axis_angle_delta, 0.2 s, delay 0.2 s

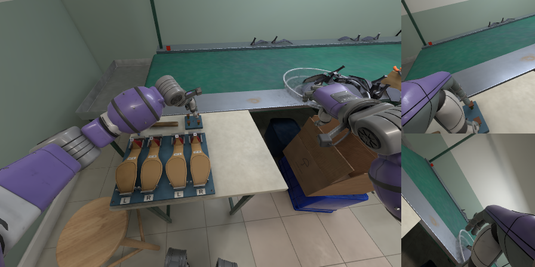R 571 -281 234, 52 -28 -81, 84 31 44, 68, tips 15 5 124, 23 88 125, 6 88 125, -10 41 66. L 646 114 102, 8 -33 -94, -97 -24 1, 21, tips 15 -21 124, 15 -72 125, 6 -44 75, -10 -40 66. Base. Head 10 50. Camera 188 13 509, 63 11 -77, 17 -98 0

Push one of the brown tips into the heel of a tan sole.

right position: 1.3 -5.4 1.7; rotation: -0.02 -0.51 -0.86 16.5; gripper: 6.8; thumb: 0.0 0.0 0.0; index: 0.0 0.0 0.0; middle: 0.0 0.0 0.0; ring: 0.0 0.0 0.0
left position: 0.8 -0.6 -3.6; rotation: -0.03 -0.17 0.98 1.7; gripper: 2.1; thumb: 0.0 0.0 0.0; index: 0.0 0.0 0.0; middle: 0.0 0.0 0.0; ring: 0.0 0.0 0.0
base: 0.0 0.0 0.0
head: -0.1 0.0
